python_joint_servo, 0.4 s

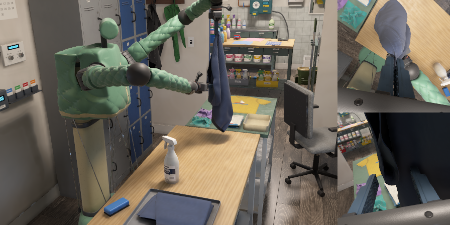R joints 107 34 -117 118 -46 -15 -37, 720 126 1226, 33 93 -17, 94 -34 0, 51. L joints 128 31 -97 83 121 -106 -103, 772 122 1567, 0 0 -100, 38 -93 0, 4. Torso joints 781. Base. Camera 1237 -2026 1861, -32 88 -35, 94 33 -3
right.servo_j([1.872, 0.595, -2.048, 2.066, -0.800, -0.266, -0.649])
right.gripper.move(0.051)
left.servo_j([2.230, 0.540, -1.687, 1.449, 2.104, -1.855, -1.801])
left.gripper.move(0.004)
torso.move(0.781)
base.move(0.000, 0.000, 0.000)

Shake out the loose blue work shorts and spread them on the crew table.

right.servo_j([1.880, 0.597, -2.055, 2.077, -0.792, -0.273, -0.652])
right.gripper.move(0.031)
left.servo_j([2.231, 0.540, -1.686, 1.448, 2.104, -1.856, -1.802])
left.gripper.move(0.000)
